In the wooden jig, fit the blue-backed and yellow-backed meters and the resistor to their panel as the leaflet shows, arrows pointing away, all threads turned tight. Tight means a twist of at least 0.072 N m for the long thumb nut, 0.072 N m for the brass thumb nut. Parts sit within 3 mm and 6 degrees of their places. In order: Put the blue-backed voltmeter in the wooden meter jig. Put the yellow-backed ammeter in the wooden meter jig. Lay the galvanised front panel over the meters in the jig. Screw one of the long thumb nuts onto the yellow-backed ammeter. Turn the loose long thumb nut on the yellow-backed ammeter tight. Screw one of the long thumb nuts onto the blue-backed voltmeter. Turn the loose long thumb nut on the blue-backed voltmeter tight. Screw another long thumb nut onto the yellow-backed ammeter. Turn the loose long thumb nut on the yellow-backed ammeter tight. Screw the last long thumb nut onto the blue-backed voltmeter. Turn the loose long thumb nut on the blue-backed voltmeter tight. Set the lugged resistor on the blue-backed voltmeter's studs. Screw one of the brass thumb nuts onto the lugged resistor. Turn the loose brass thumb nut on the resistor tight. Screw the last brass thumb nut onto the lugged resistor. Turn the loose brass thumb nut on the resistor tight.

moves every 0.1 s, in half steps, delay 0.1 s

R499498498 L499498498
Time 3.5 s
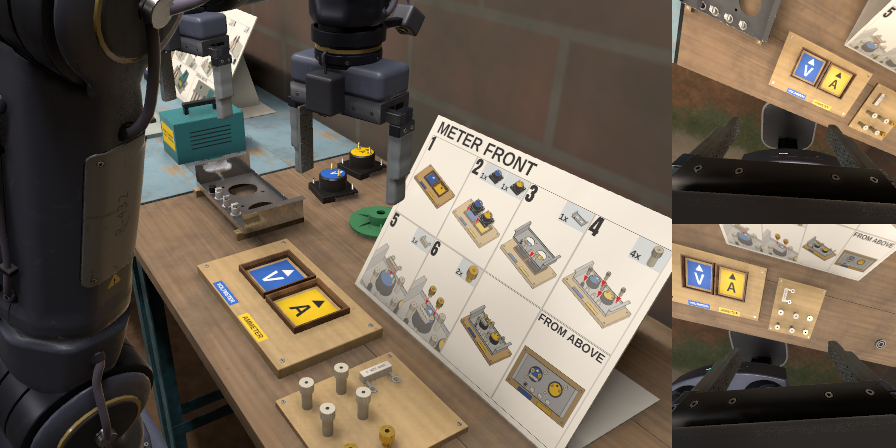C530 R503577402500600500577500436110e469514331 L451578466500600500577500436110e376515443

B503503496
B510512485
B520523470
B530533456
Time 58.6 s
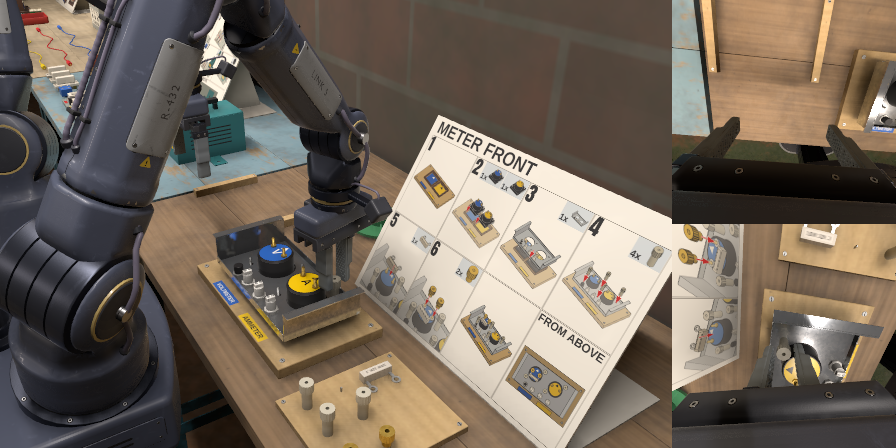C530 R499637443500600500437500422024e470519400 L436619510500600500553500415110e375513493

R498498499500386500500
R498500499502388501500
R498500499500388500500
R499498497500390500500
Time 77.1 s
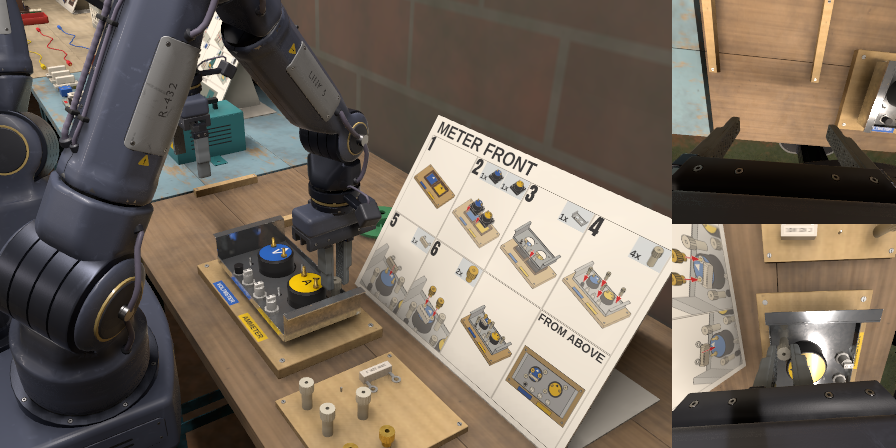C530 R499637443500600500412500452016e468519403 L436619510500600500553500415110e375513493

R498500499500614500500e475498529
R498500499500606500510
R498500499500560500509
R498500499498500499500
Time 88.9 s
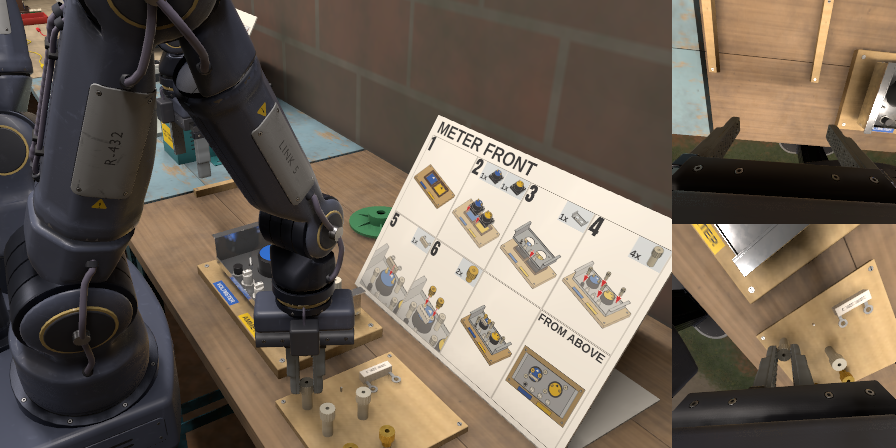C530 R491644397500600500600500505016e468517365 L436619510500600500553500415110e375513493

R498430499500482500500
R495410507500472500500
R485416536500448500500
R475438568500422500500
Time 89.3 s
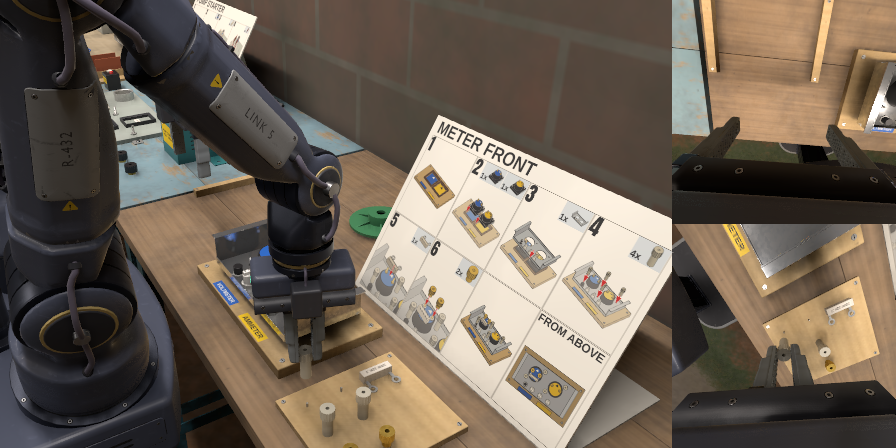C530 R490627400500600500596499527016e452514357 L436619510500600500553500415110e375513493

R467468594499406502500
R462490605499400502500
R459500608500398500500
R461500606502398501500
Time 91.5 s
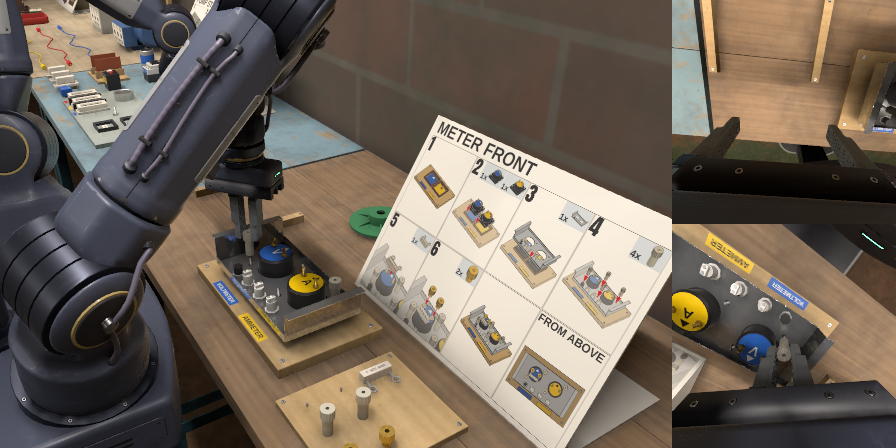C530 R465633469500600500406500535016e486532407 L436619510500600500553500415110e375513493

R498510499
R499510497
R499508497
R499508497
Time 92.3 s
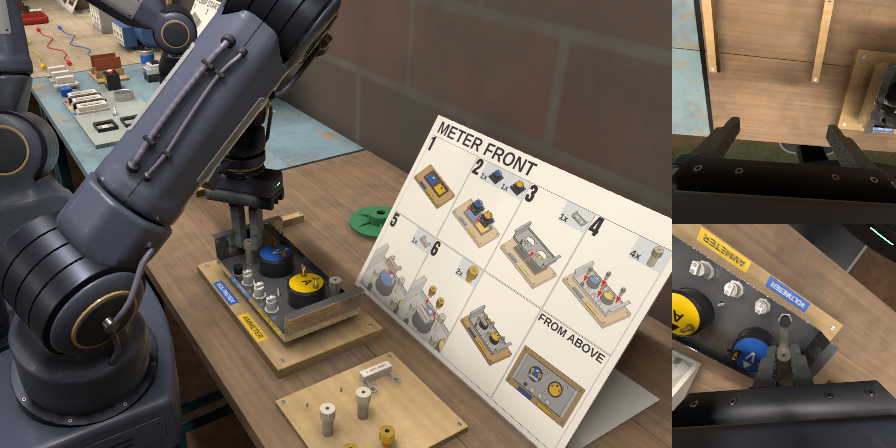C530 R465637470500600500406500535016e487533409 L436619510500600500553500415110e375513493

hold
hold
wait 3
R501500498500546500500
R501500498501592498500
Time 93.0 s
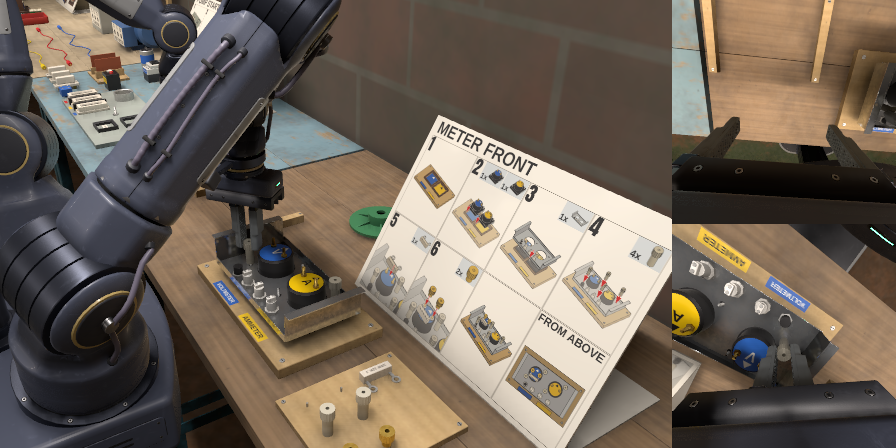C530 R465637470500600500406500535016e487533409 L436619510500600500553500415110e375513493

R501500498501614498500
R499500497498614499500
R499500497500614500500
R499500497501614498500
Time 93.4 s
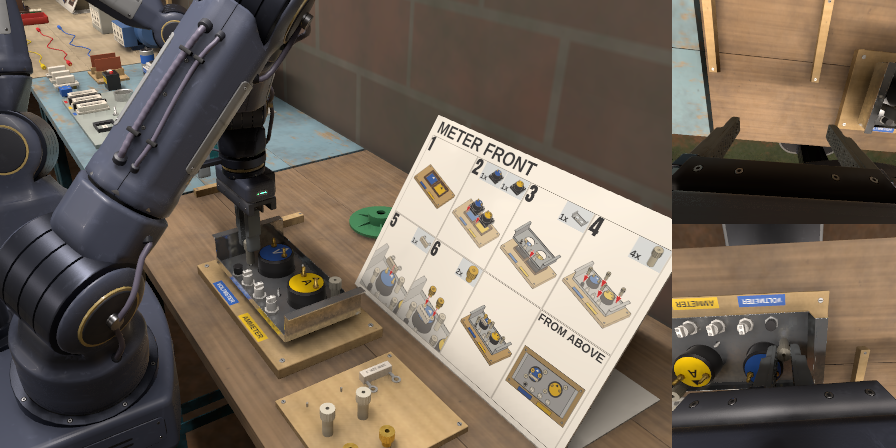C530 R465637470500600500453500588016e481529411 L436619510500600500553500415110e375513493

R499500497499616497500
R499500497498614499500
R499500497500616500500
R499500497501614498500
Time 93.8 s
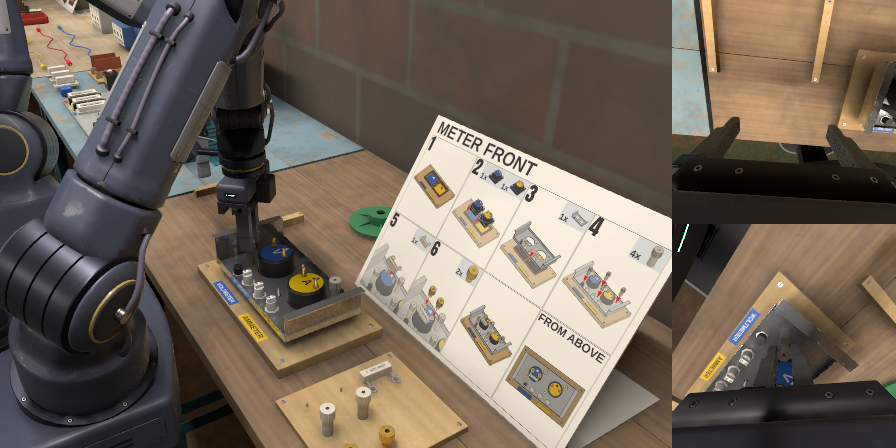C530 R465637469500600500532500595016e473525412 L436619510500600500553500415110e375513493

R498500496501616498500
R498500496500616500500
R498500496500616500500
R499500497500614500500e453490516
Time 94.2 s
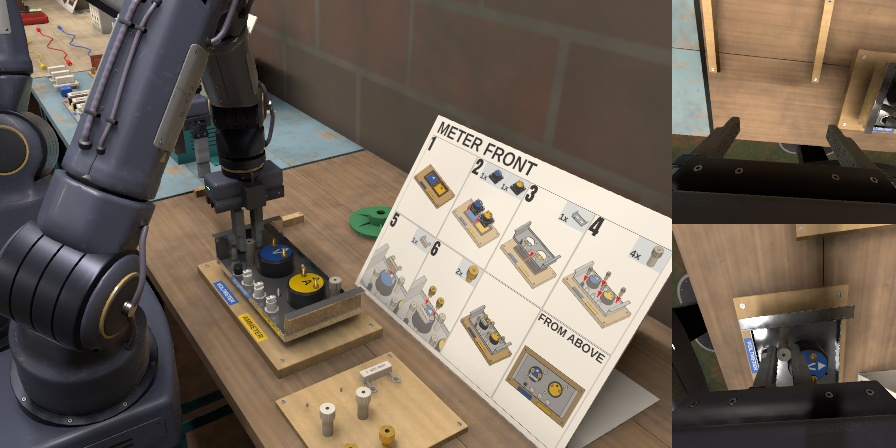C530 R465637469500600500591500541016e466522414 L436619510500600500553500415110e375513493

R498500499498614499500
R498500499498614499500
R498500499501616498500
R498500499501614498500
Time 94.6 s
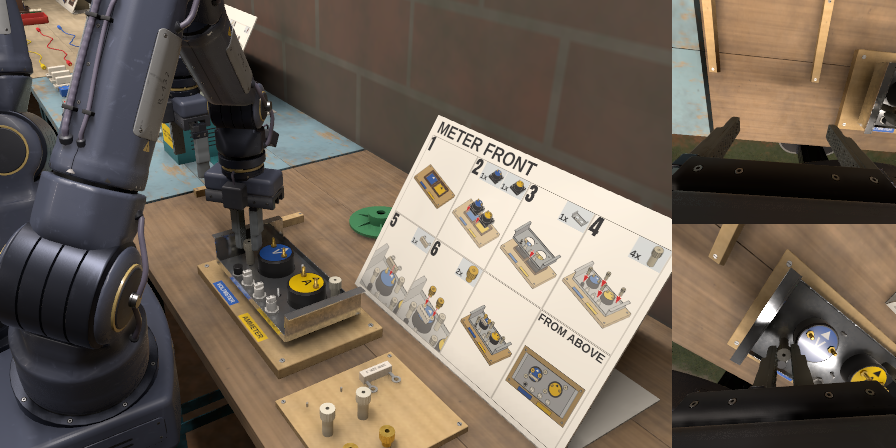C530 R465637469500600499592500461016e456520418 L436619510500600500553500415110e375513493

R498500499501616498500
R498500499500614500500
R498500499500616500500
R498500499498618499500
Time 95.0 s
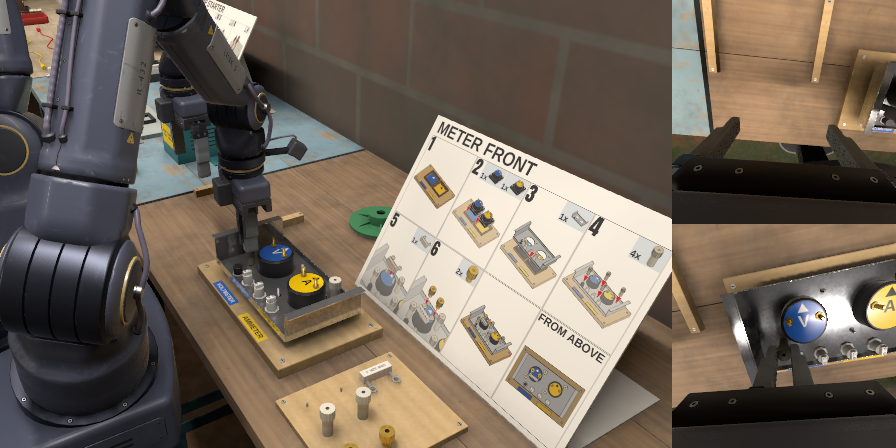C530 R465637469500600500535500406016e447520420 L436619510500600500553500415110e375513493

R498500499499614497500
R498500499501614498500
R498500499500614500500
R498500499500614500500
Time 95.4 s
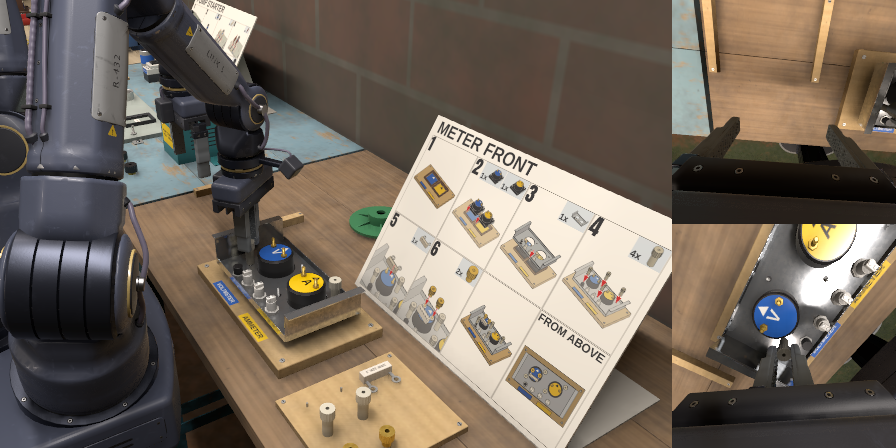C530 R465637470500600500454500411016e437521424 L436619510500600500553500415110e375513493

R498500499501614498500
R499500497501604498510
R499500497500558500509
R499500497500500500500
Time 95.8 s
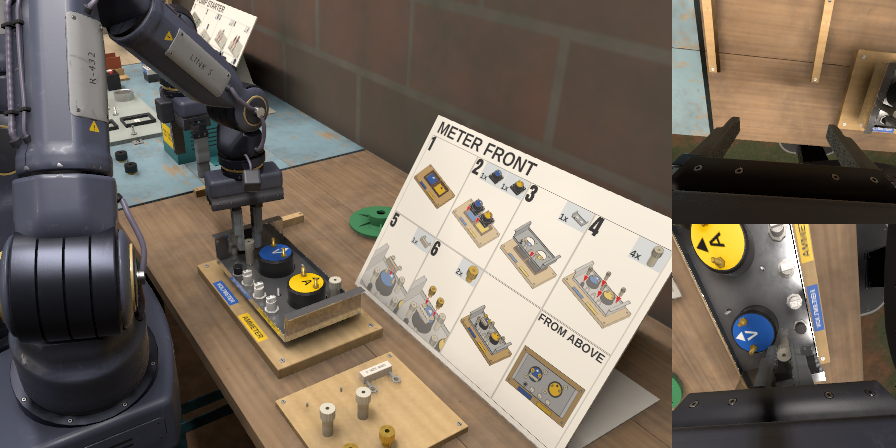C530 R465637470500600500404500471016e427524428 L436619510500600500553500415110e375513493

R499500497500444500500
R499498497501406498500
R499498497501388498500
R499498497500388500500
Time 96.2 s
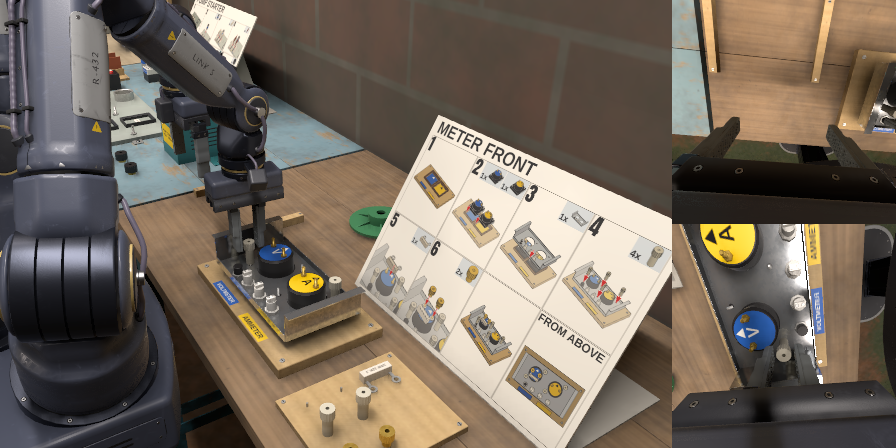C530 R465637470500600500416500446025e431522426 L436619510500600500553500415110e375513493

R501498498500388500500
R501498498500388500500
R499498497500388500500
R499498497500386500500
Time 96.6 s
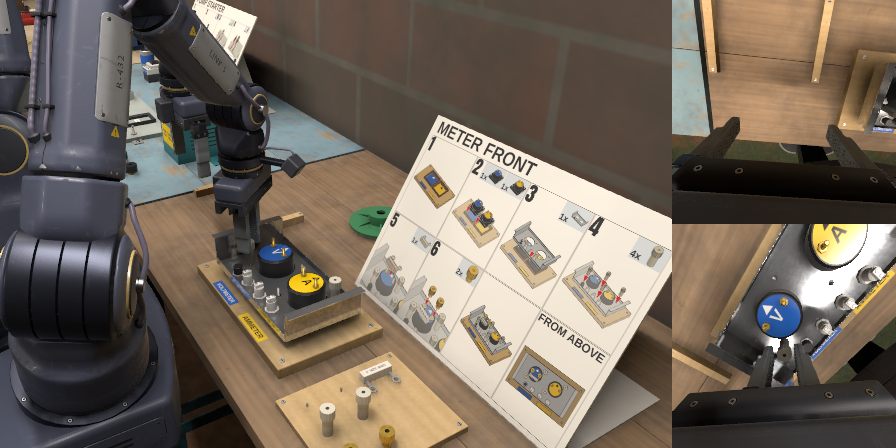C530 R465637470500600500480500402025e441520423 L436619510500600500553500415110e375513493

R498498499500388500500
R498500499500388500500
R499498497500390500500e537502489
R499498497500390500500
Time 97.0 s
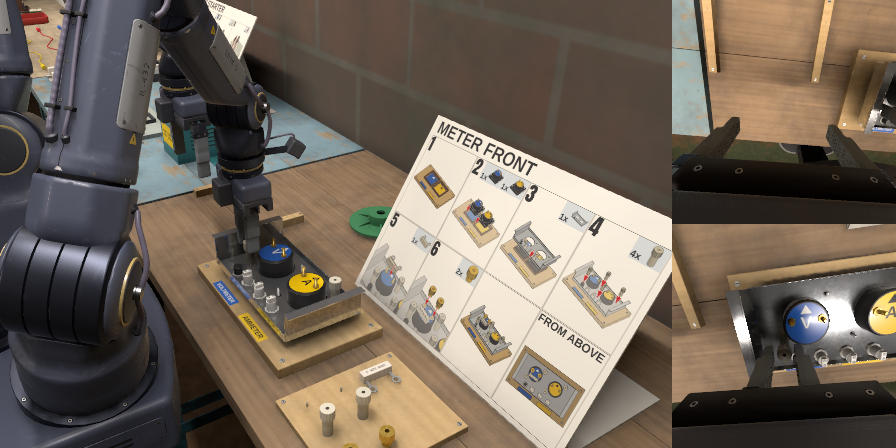C530 R465637470500600500558500418025e451520419 L436619510500600500553500415110e375513493

R499498497500390500500
R499500497500390500500
R499498497500386500500
R498498499498386499500
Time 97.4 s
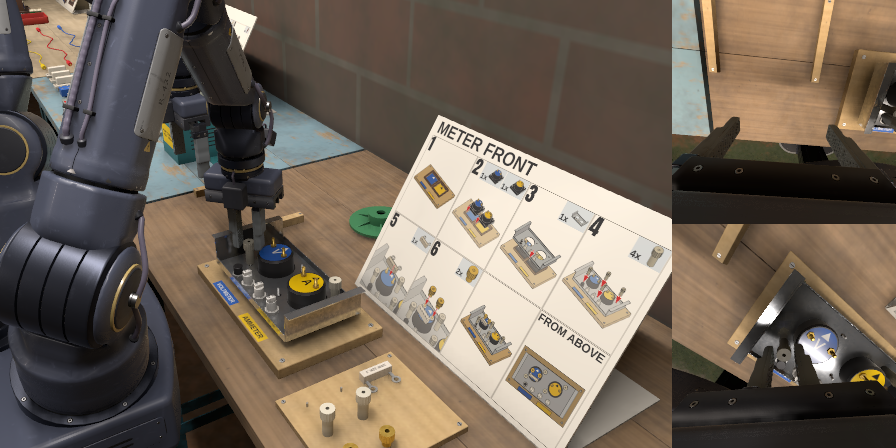C530 R465637470500600500599500484025e459520416 L436619510500600500553500415110e375513493

R500498500498388499500
R498500499500390500500
R499500497500390500500
R499500497500386500500
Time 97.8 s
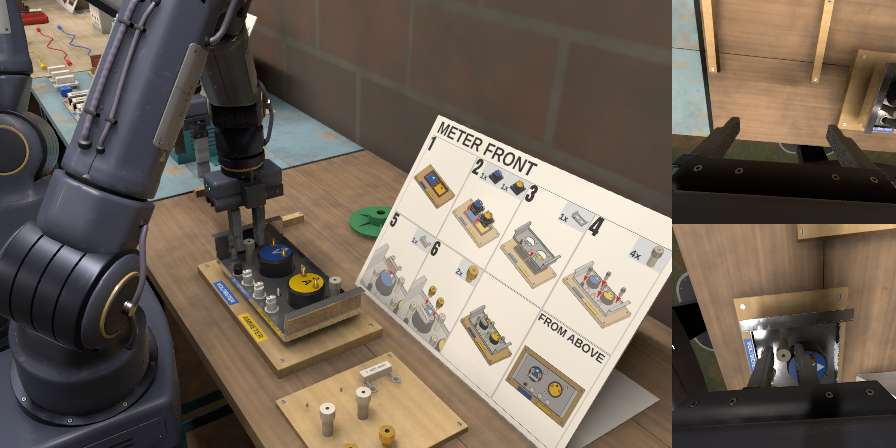C530 R465637470500600500580500560025e467523414 L436619510500600500553500415110e375513493

R499498497500388500500
R499498497500388500500
R499498497500388500500
R499500497500388500500
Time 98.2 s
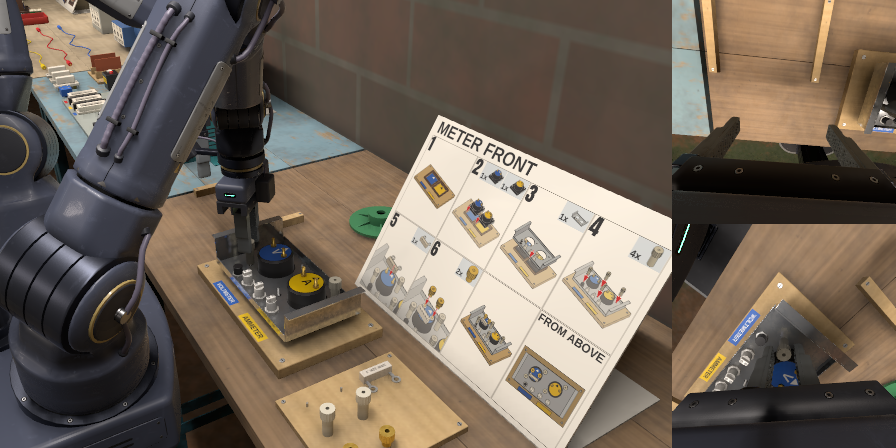C530 R465637470500600500512500599025e475526412 L436619510500600500553500415110e375513493

R498500499500390500500
R498500499500386500500
R500498500500388500500
R499498497500396500475
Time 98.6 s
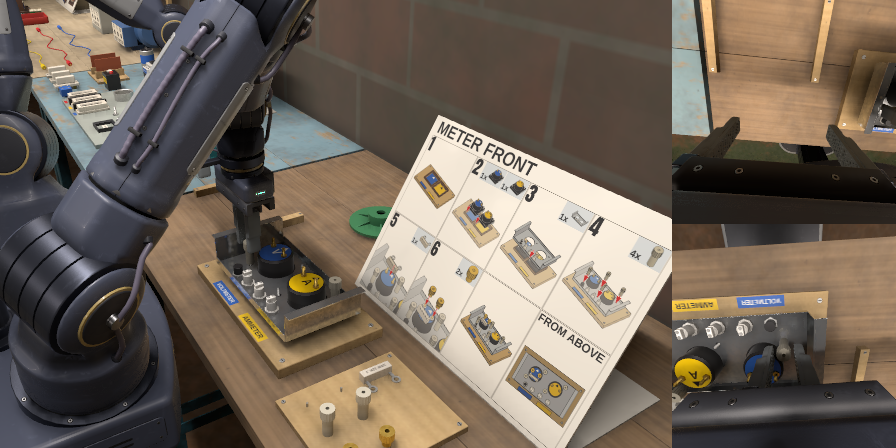C530 R465637470500600500437500577025e483530410 L436619510500600500553500415110e375513493

R499498497500428500500
R498500499500468500500
R498500499500490500500
hold
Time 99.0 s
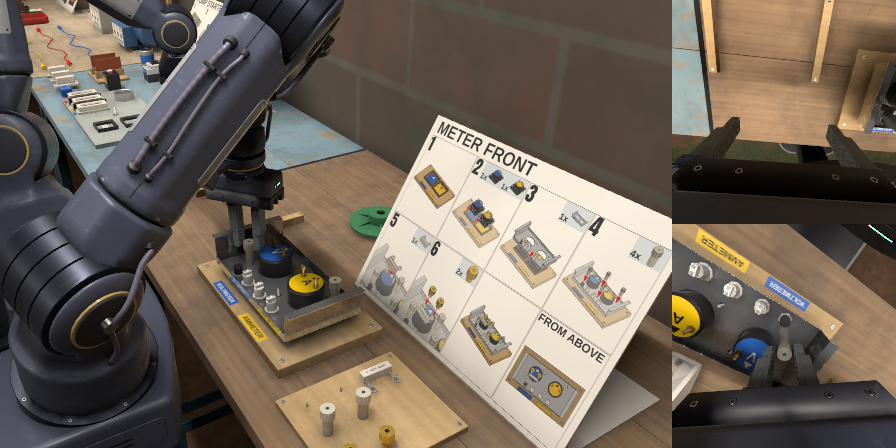C530 R465637470500600500406500535017e488534409 L436619510500600500553500415110e375513493

hold
hold
hold
R498500499500546500500
R498500499500592500500
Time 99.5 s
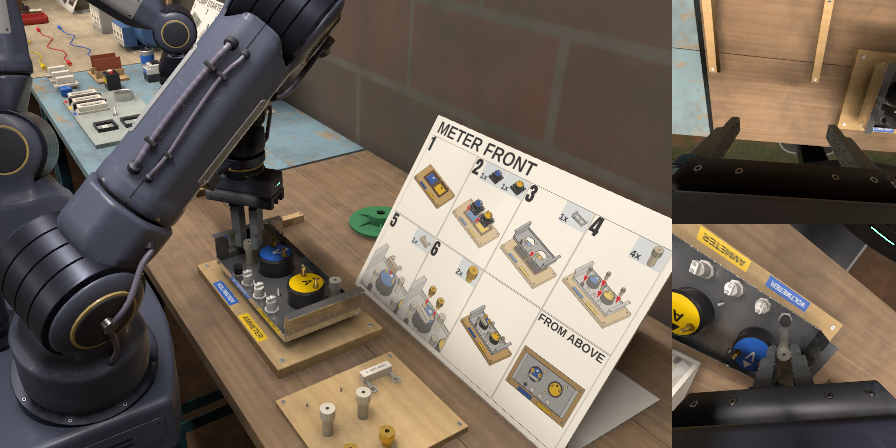C530 R465637470500600500407500537016e488534409 L436619510500600500553500415110e375513493

R498500499500612500500
R498500499500614500500
R498500499500614500500e459476510
R498500499500618500500
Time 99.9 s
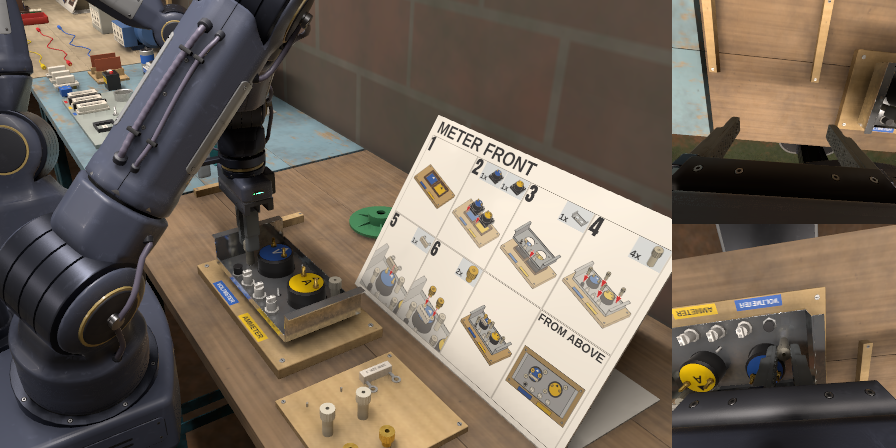C530 R465637470500600500460500592016e482530410 L436619510500600500553500415110e375513493

R498500499501618498500
R498500499501616498500
R498500499501616498500
R498500499500614500500
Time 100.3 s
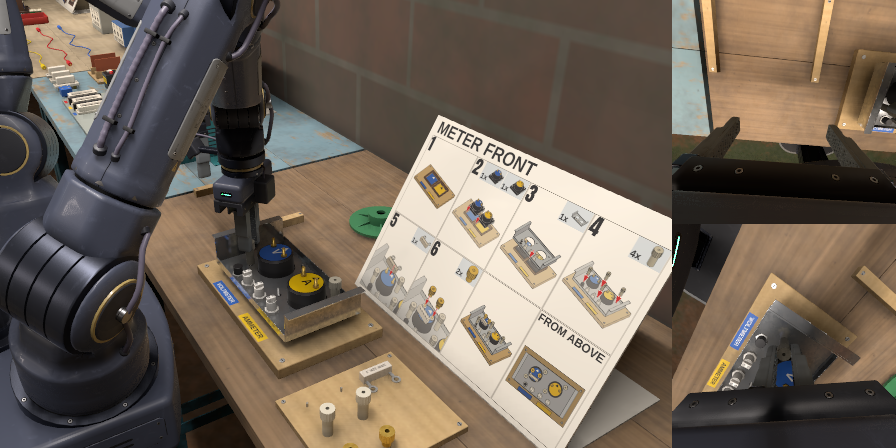C530 R465637470500600500542500591016e473525412 L436619510500600500553500415110e375513493

R498500499502614501500
R498500499503614499500
R498500499501614498500
R498500499500616500500
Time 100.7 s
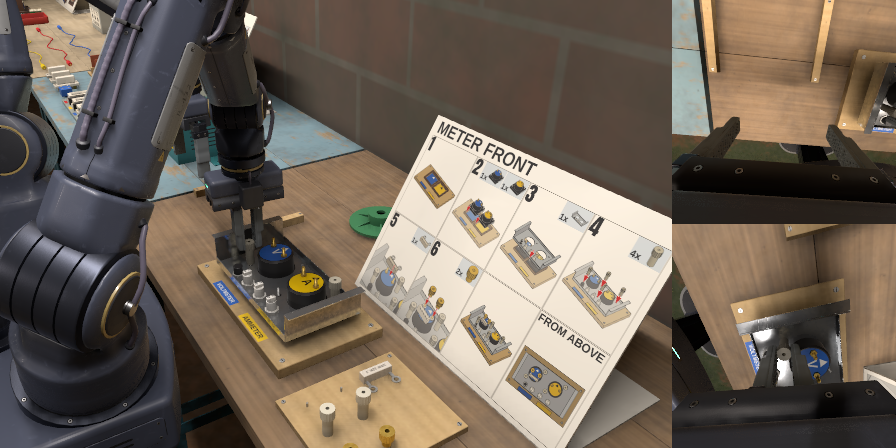C530 R465637469500600500595500531016e465522414 L436619510500600500553500415110e375513493

R498500499500614500500
R498500499500616500500
R498500499500614500500
R498500499500614500500
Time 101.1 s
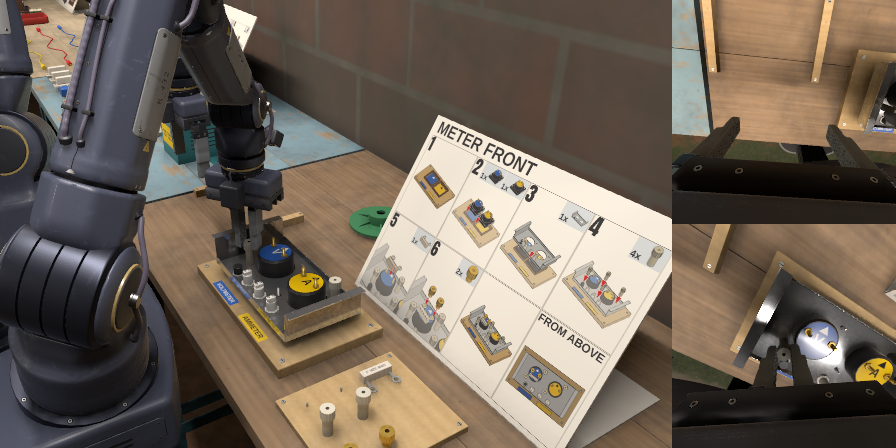C530 R465637470500600500588500452016e457520417 L436619510500600500553500415110e375513493

R498500499501616498500e449496518
R498500499501616498500
R499500497500614500500
R499500497500616500500
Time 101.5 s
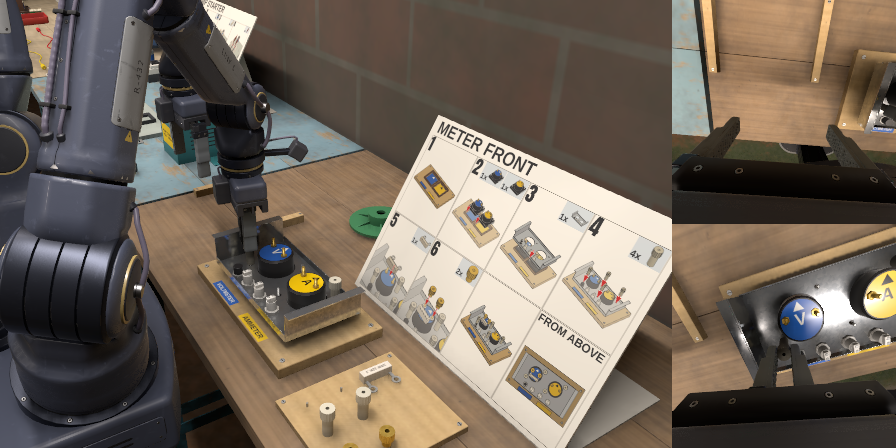C530 R465637470500600500524500403016e447520420 L436619510500600500553500415110e375513493

R499500497500614500500
R499500497501614498500
R499500497501614498500
R499500497500616500500
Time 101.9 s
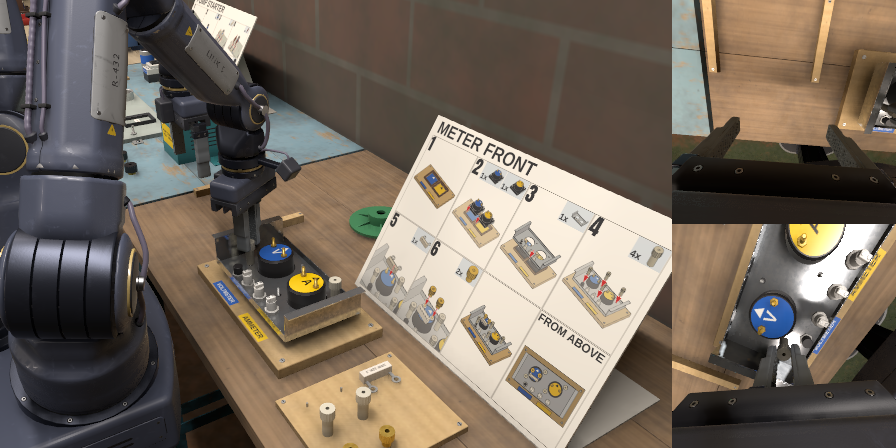C530 R465637470500600500446500416016e438520424 L436619510500600500553500415110e375513493

R499500497500616500500
R499500497500606500510
R499500497498560499509
R499500497498500499500
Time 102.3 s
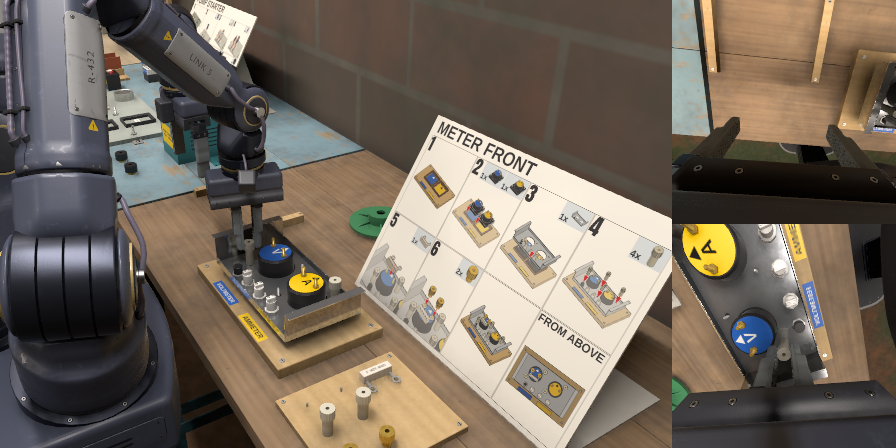C530 R465637470500600501403500477016e428523427 L436619510500600500553500415110e375513493

R499500497500442500500
R499498497500406500500
R499498497500390500500
R498498499500388500500
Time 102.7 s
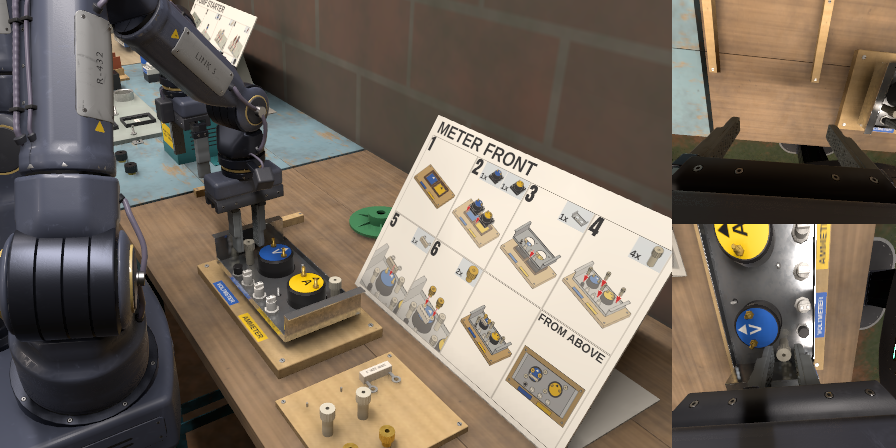C530 R465637470500600500422500438025e431522426 L436619510500600500553500415110e375513493

R499498497500388500500
R499498497500390500500e542494485
R499498497499388502500
R499500497499388502500
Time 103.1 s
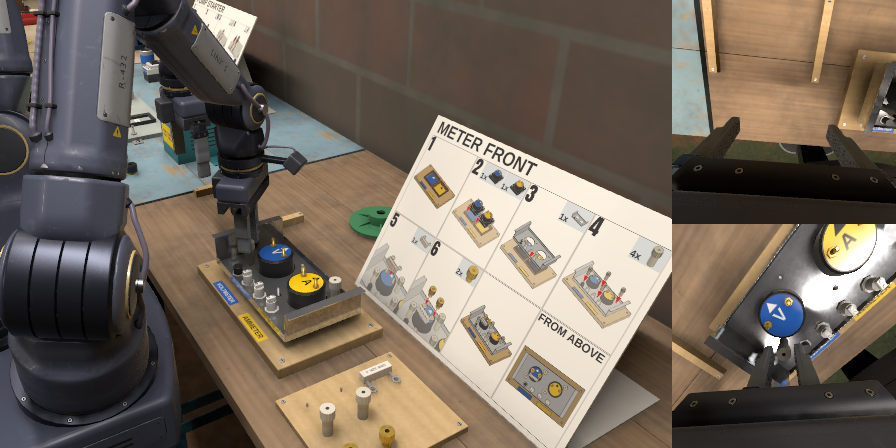C530 R465637470500600500491500400025e441520423 L436619510500600500553500415110e375513493

R501500498502388501500
R499500497502386501500
R498498499500388500500
R498498499500388500500
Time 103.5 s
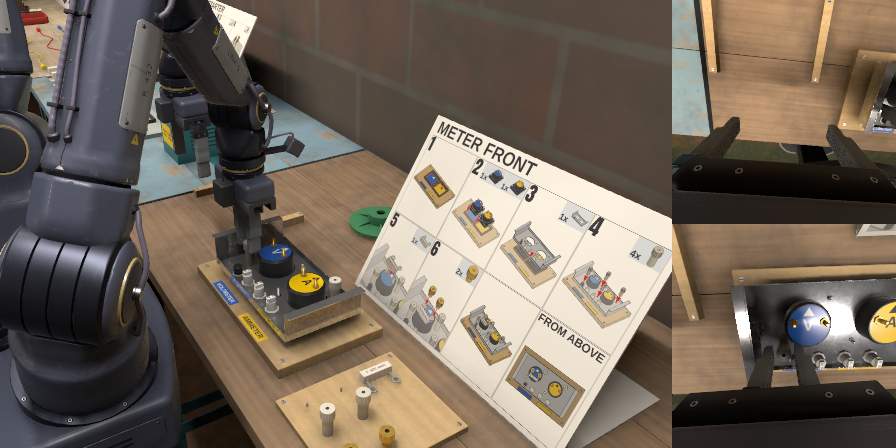C530 R465637469500600500565500424025e451520419 L436619510500600500553500415110e375513493

R500498500500390500500
R499500497500388500500
R499498497500388500500
R499498497500386500500
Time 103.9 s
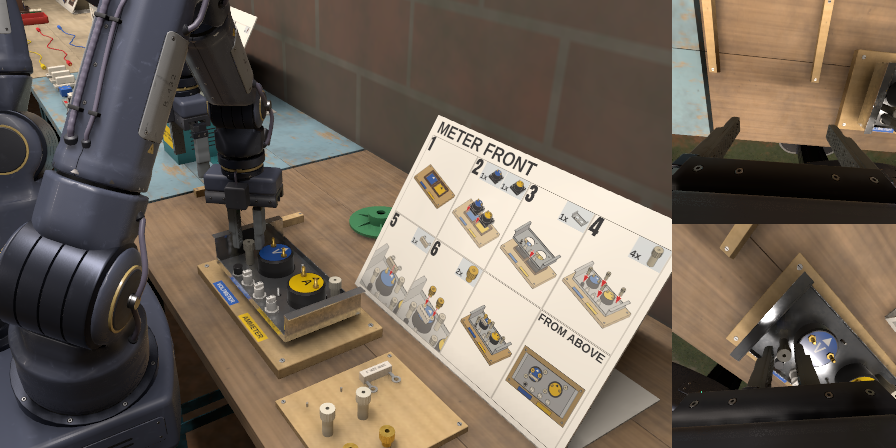C530 R465637470500600500600500494025e459521417 L436619510500600500553500415110e375513493

R499498497500388500500
R499500497500386500500
R499500497499388502500
R498500499499390502500
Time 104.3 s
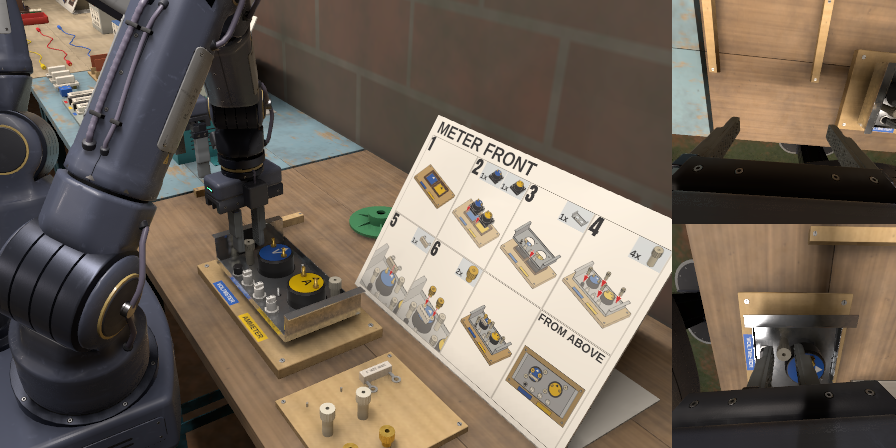C530 R465637469500600500574500568025e468523414 L436619510500600500553500415110e375513493

R498500499500388500500e532514493
R499498497500388500500
R499498497500386500500
R501500498500386500500
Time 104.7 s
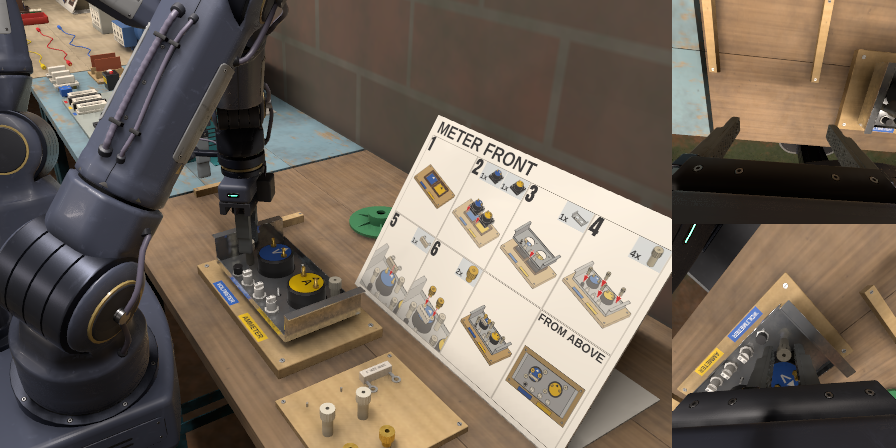C530 R465637469500600499502501600025e475526412 L436619510500600500553500415110e375513493

R498500499500390500500
R498500499500388500500
R499498497500386500500
R499500497500394500475
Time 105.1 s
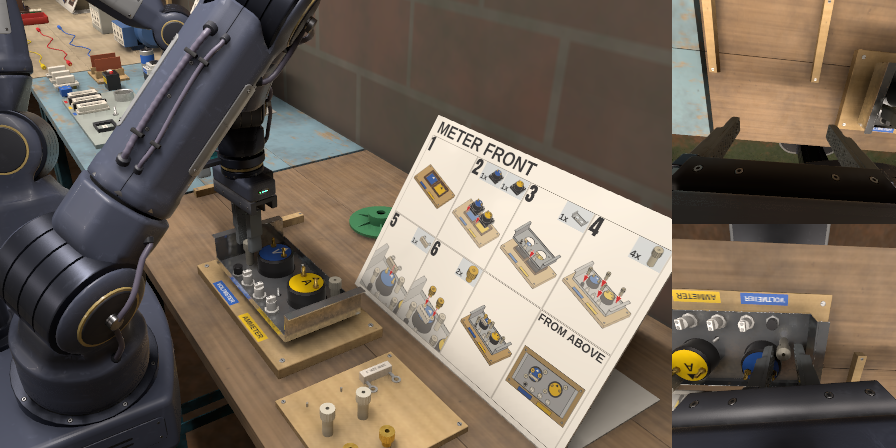C530 R465637470500600500430501572025e483530410 L436619510500600500553500415110e375513493

R499500497500428500500
R498500499500468500500
R498498499499490502500
hold
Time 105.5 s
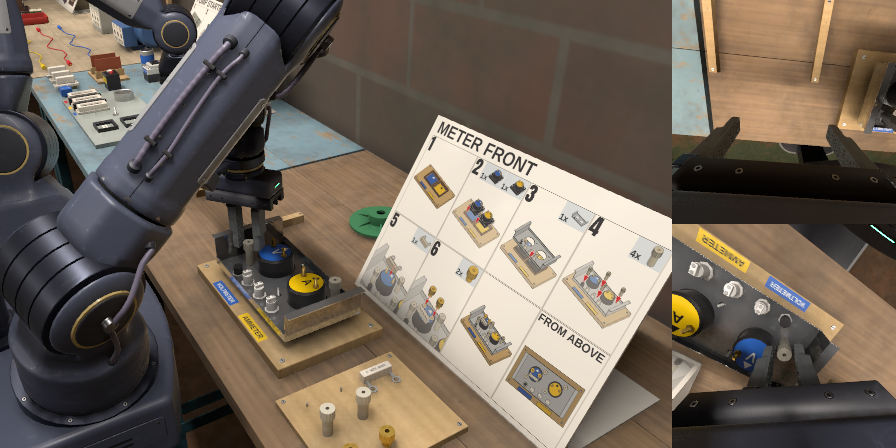C530 R465637470501600500406501535025e487534409 L436619510500600500553500415110e375513493

hold
hold
hold
hold
R499500497501546498500
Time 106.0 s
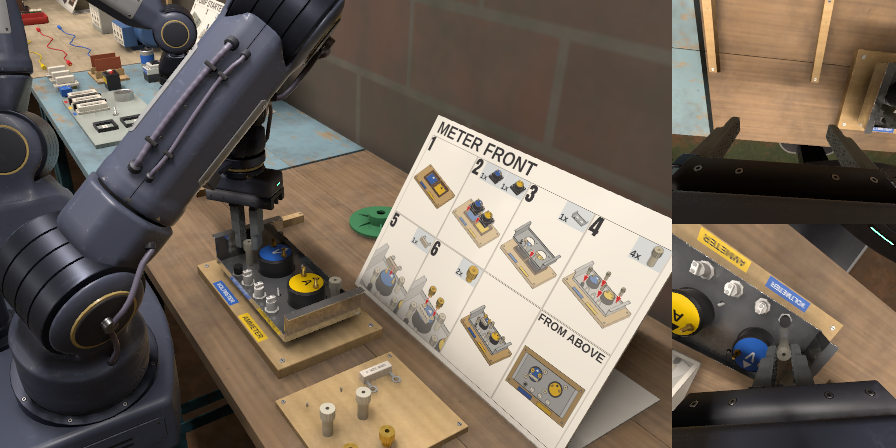C530 R465637470500600499406500535017e488534409 L436619510500600500553500415110e375513493

R499500497501592498500
R499500497501614498500
R499500497501614498500
R498500499501614498500
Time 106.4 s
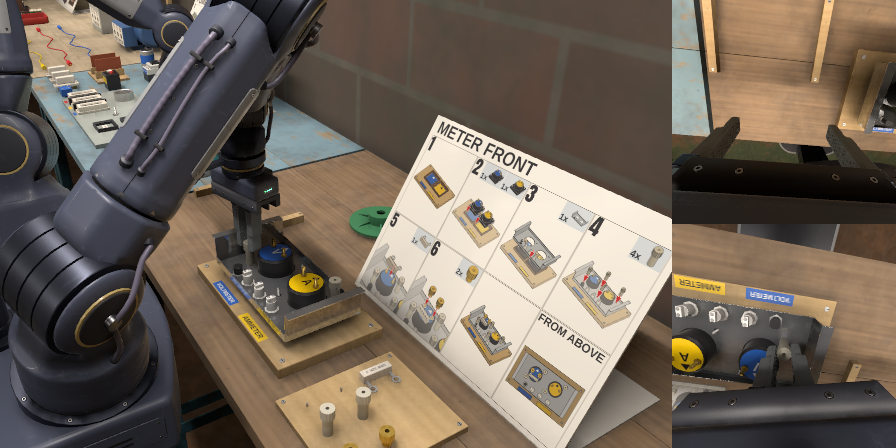C530 R465637470500600500444500583017e481529411 L436619510500600500553500415110e375513493

R498500499501614498500
R498500499500616500500
R498500499500614500500
R498500499501614498500
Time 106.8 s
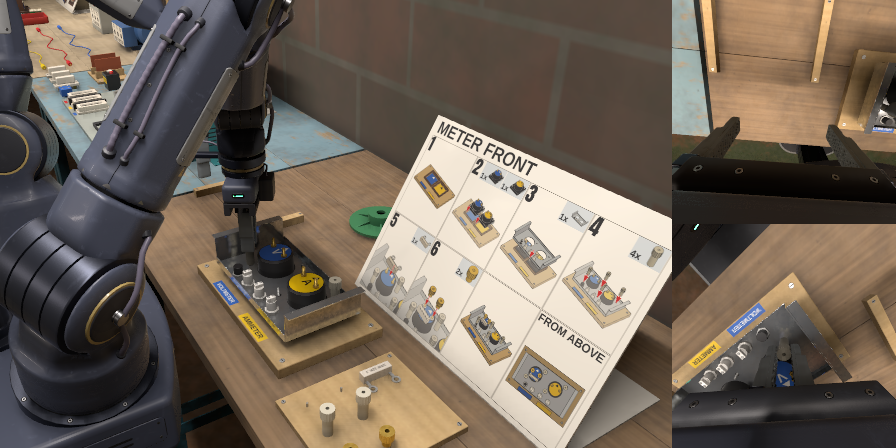C530 R465637469500600500513500599017e476526412 L436619510500600500553500415110e375513493

R498500499501614498500e454482514
R498500499500616500500
R498500499500614500500
R498500499501616498500
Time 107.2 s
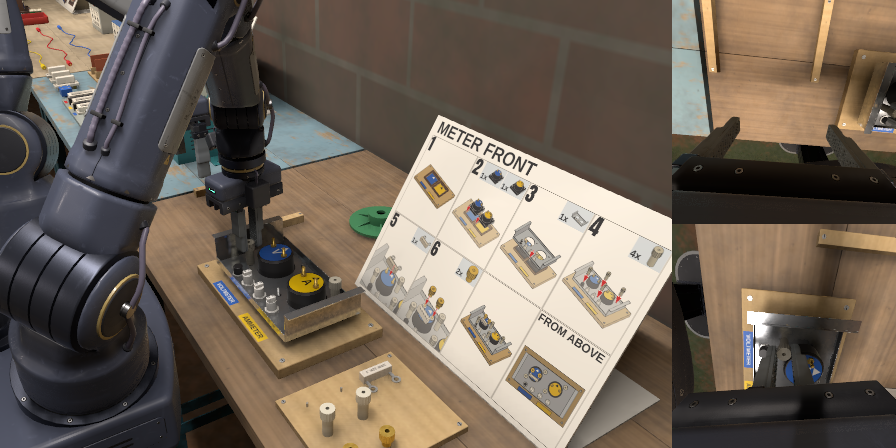C530 R465637469500600500581500559017e468523414 L436619510500600500553500415110e375513493

R498500499501614498500
R498500499500614500500
R498500499500614500500
R498500499498616499500
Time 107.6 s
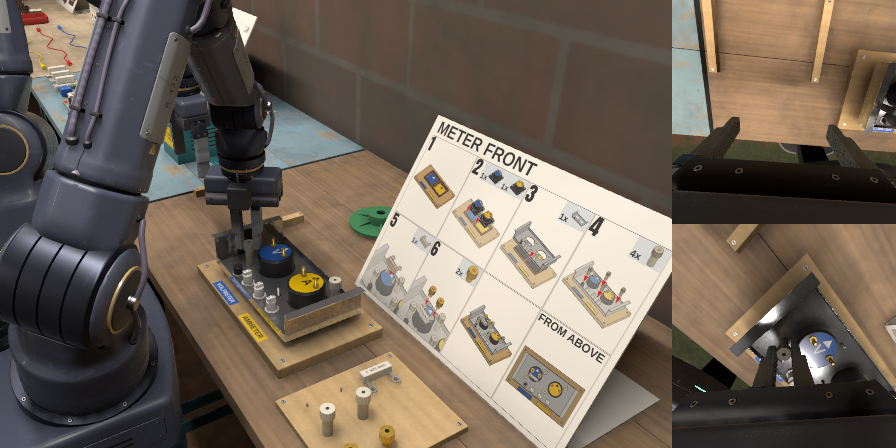C530 R465637469500600500598500481017e459521416 L436619510500600500553500415110e375513493

R498500499498616499500
R500500500500618500500
R500500500501612498500
R499500497499616497500
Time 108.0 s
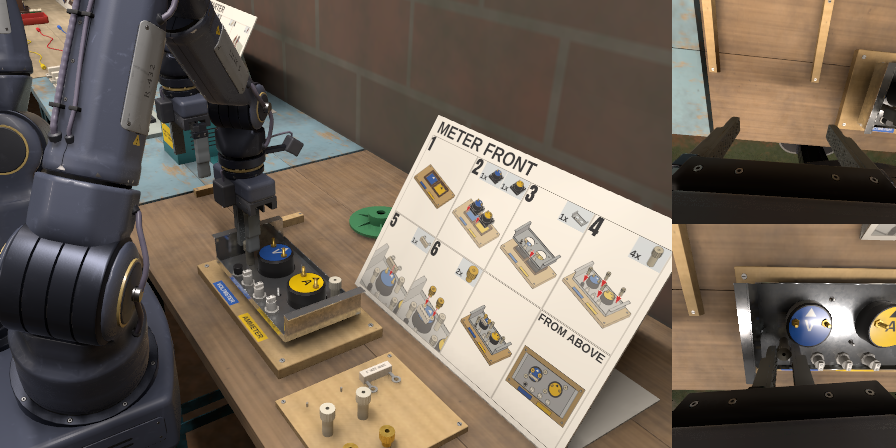C530 R465637470499600500552500415017e450520419 L436619510500600500553500415110e375513493

R499500497498616499500
R499500497498616499500
R499500497498614499500e444510522
R499500497498614499500
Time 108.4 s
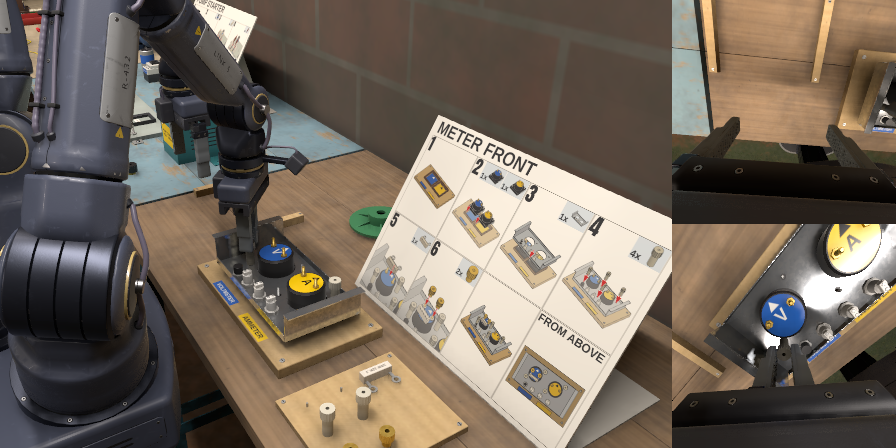C530 R465637470500600500473500404017e441520423 L436619510500600500553500415110e375513493

R499500497498616499500
R498500496498616499500
R498500496498606499510
R498500496501558498508
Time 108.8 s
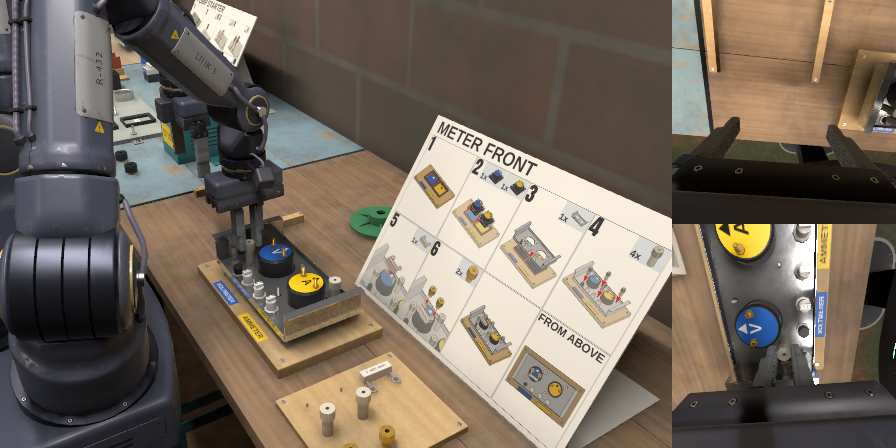C530 R465637470500600500411500454017e430523427 L436619510500600500553500415110e375513493

R499500497501502498500
R499500497500444500500
R501500498500406500500
R499498497500390500500
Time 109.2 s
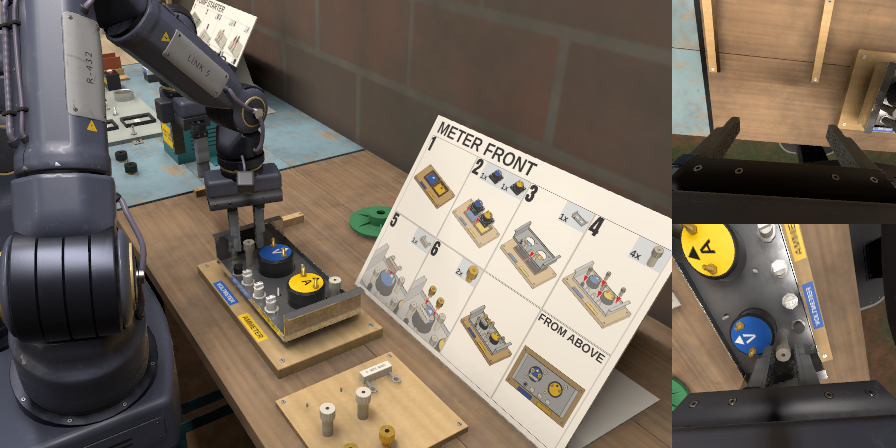C530 R465637470500600500411500455025e431522426 L436619510500600500553500415110e375513493

R499498497500388500500
R499498497500386500500
R501498498500388500500
R499498497500388500500
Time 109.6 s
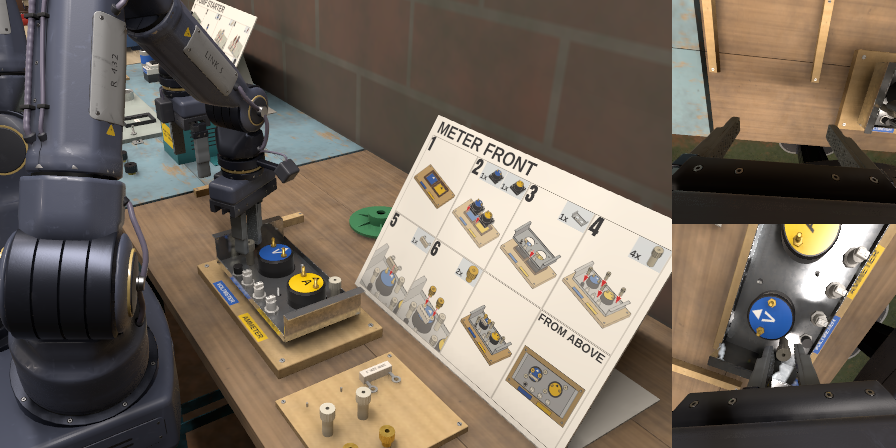C530 R465637470500600500461500408025e439520424 L436619510500600500553500415110e375513493

R499498497500388500500
R499500497500386500500
R499500497500386500500
R499498497500388500500
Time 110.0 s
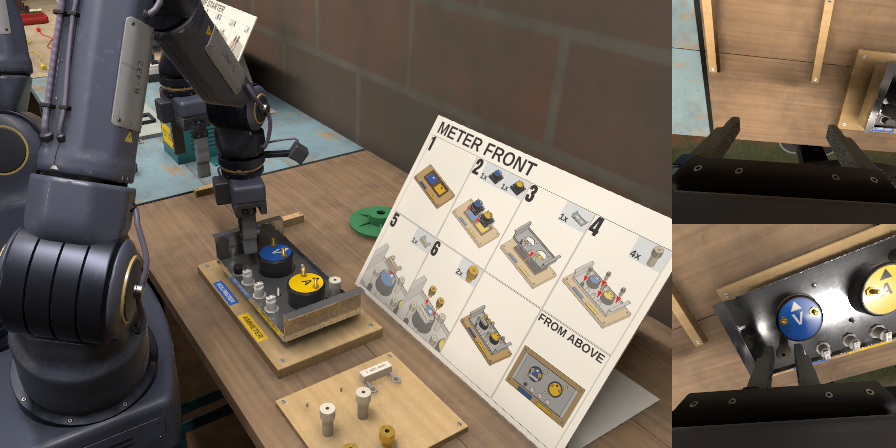C530 R465637469500600500539500408025e448520420 L436619510500600500553500415110e375513493

R499498497500388500500
R499498497500386500500
R500500500500388500500
R498500499500388500500
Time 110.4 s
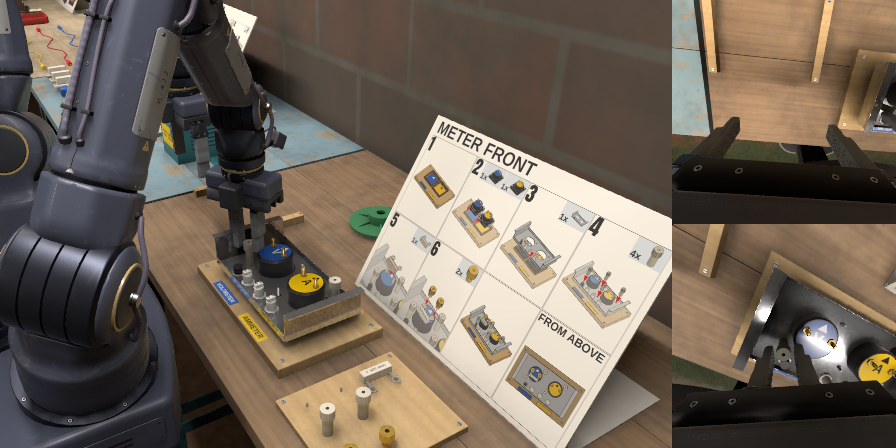C530 R465637469500600500594500465025e458520417 L436619510500600500553500415110e375513493

R499500497500388500500
R499498497500388500500
R499498497500388500500
R499498497501388498500e533512491
